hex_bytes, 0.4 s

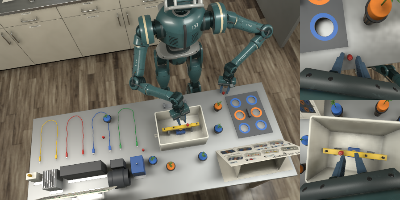R 74 1457 557, 15 94 -31, -89 0 -45, 27. L 382 1589 822, -7 95 -30, -98 -1 19, 33. Base. Camera 1617, -7 90 44, 100 8 0

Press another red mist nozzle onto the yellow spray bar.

669C0B64374C80B9A6B147E18018547F47F280CFF7800800800
